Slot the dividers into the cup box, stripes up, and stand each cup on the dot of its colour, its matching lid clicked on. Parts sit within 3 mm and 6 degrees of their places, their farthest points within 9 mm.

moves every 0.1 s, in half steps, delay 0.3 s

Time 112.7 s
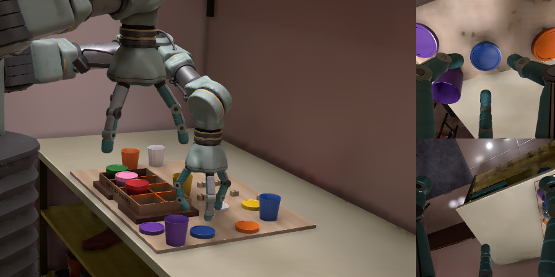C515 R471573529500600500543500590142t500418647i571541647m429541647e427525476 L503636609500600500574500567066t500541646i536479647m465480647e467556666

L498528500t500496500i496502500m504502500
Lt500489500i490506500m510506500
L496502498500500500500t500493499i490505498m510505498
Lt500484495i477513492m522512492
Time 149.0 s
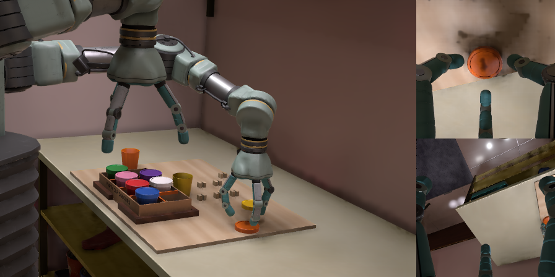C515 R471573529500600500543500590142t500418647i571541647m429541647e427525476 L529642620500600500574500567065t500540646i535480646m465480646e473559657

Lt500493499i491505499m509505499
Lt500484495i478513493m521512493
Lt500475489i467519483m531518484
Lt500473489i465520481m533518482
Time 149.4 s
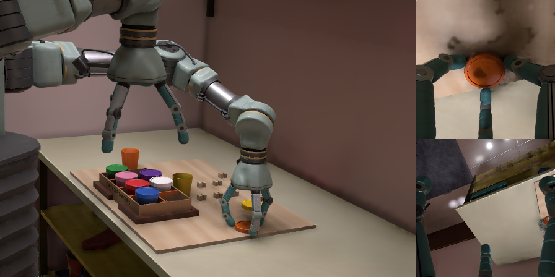C515 R471573529500600500543500590142t500418647i571541647m429541647e427525476 L529645620500600500574500567053t500534646i531482647m471483646e474560656

Lt500475489
hold
L496498500t500476490
L492488506
L483470519
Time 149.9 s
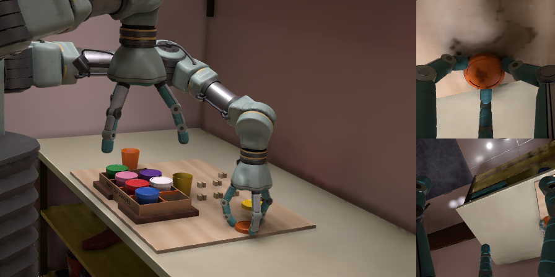C515 R471573529500600500543500590142t500418647i571541647m429541647e427525476 L529646620500600500574500567049t500531645i530483646m472484646e474561656

L465440543498498498500
L444404572496498498500
L425394599494500498500
L412406615492500498500
L404438623
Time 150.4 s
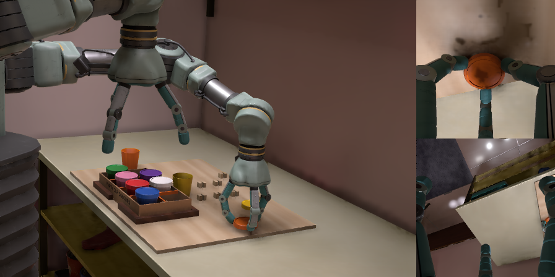C515 R472573529500600500543500590142t500418647i571541647m429541647e427525476 L527641623500600500574500568049t500531645i530483646m472484646e469557664

L404468625492500500500
L404486625494500500500
L404496627494500500500
L402498627494500498500i465518481
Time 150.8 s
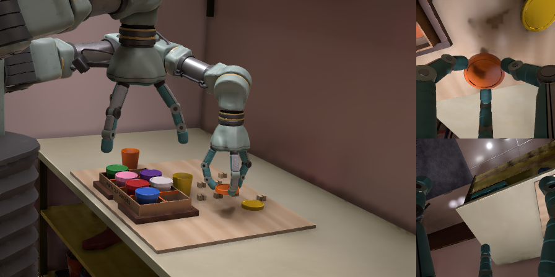C515 R471573530500600500543500590142t500418647i571541647m429541647e427525476 L513627642502600496574501568049t500531645i530483646m472484646e450558683

L402498627494500498500e374550552
L402498627494500498500e373548542
L402496627494500500500e379538532
L404498627494500500500e389526524
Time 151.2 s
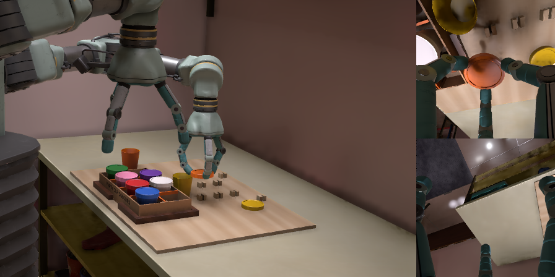C515 R471573529500600500543500590142t500418647i571541647m429541647e427525475 L498627662502600492574504568049t500531645i530483646m472484646e428565694

L404498629494502500500e395514518
L404498629494502498500e400510511
L402496627494500498500m534517481e412498509
L402496627494500498500e420494505
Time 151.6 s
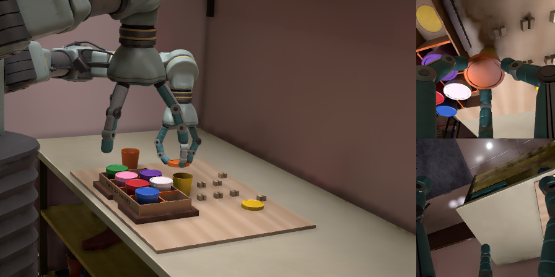C515 R471573529500600500543500590142t500418647i571541647m429541647e427525475 L483626682503599488574506567049t500531645i530483646m472484646e409571699

L402498627494500498500e436486504
L406496625494500498500e448484502
L410498621494500498500e462480501
L422500603e476486501
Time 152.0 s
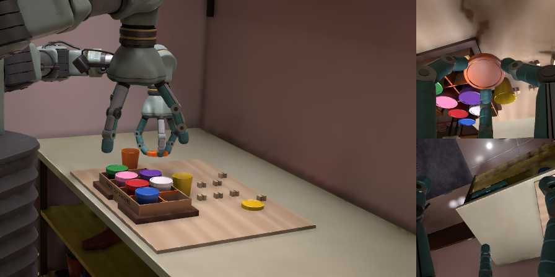C515 R471573529500600500543500590142t500418647i571541647m429541647e427525475 L468627703504599484574508567049t500531645i530483646m472484646e394571700

L439508578496500500500
L462512549
L479510525
hold
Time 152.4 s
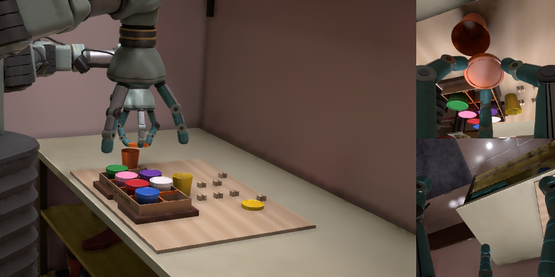C515 R471573529500600500543500590142t500418647i571541647m429541647e427525475 L454627721505598480574510567049t500531645i530483646m472484646e388568700

hold
hold
L496504498
L496510498
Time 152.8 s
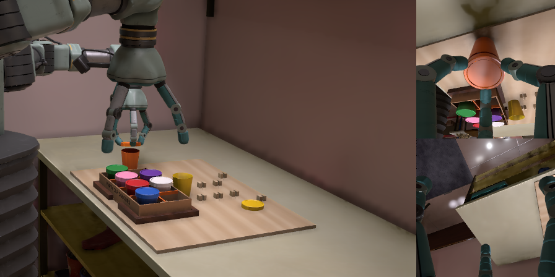C515 R471573529500600500543500590142t500418647i571541647m429541647e427525475 L451629726504598480574511566049t500531645i530483646m472484646e388568700

L498514498
L498514498
L500510496
L500506492
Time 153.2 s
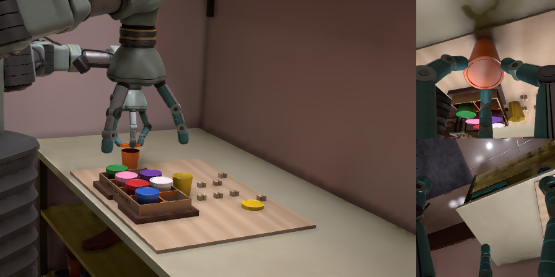C515 R471573529500600500543500590142t500418647i571541647m429541647e427525475 L450630726504598480574511566049t500531645i530483646m472484646e388569700

L498502492504500500500
L498500492506500500500
L498500494512500502500
L500502492518500503500
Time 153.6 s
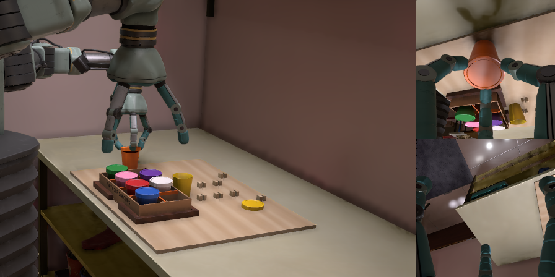C515 R471573529500600500543500590142t500418647i571541647m429541647e427525475 L451632725504598480574510567049t500531645i530483646m472484646e388570700

L498502494524500505500t500477491m534516481
L498502494528500505500
L498500496524500503500
L498500498518500503500
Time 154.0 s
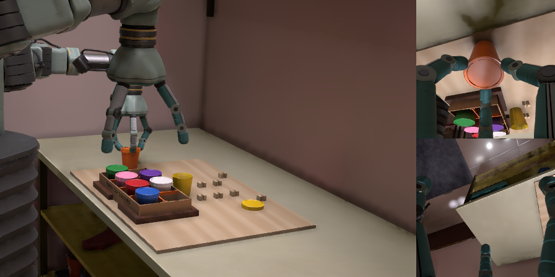C515 R471573529500600500543500590142t500418647i571541647m429541647e427525475 L451633725503599487574507567049t500531645i530483646m472484646e387570699

L498500500510500502500
hold
hold
hold
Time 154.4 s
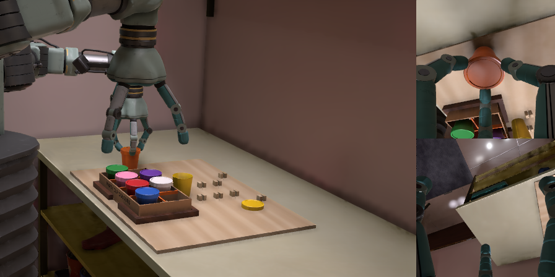C515 R471573529500600500543500590142t500418647i571541647m429541647e427525475 L451633724501600499574500568049t500531645i530483646m472483646e385570699

L498506498
L496514498
L496522498i464517481
L496528498
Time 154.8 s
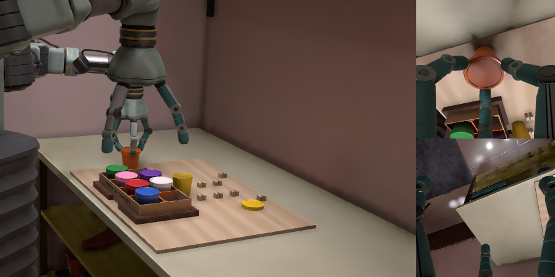C515 R471573529500600500543500590142t500418647i571541647m429541647e427525475 L451633725500600501574499568049t500531645i530483646m472483646e385570699

L496530500e506524498
L496530500t500475489i466519482m531518483
hold
hold
